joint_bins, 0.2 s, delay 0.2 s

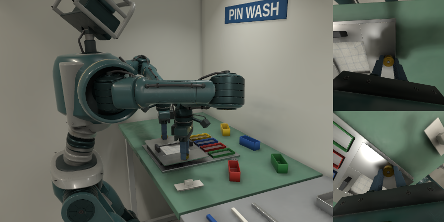R joints 93 39 -110 129 -100 75 130, 316 -119 48, 0 0 -100, -61 -79 0, 29. L joints 92 36 -108 127 81 -75 -104, 319 104 47, -1 0 -100, 28 96 0, 27. Torso joints 406. Base. Camera -78 -988 484, 34 90 -27, 93 -36 -4

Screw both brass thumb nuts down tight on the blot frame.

128 128 128 128 128 128 128 102 128 128 128 128 128 128 128 102 128 128 128 128
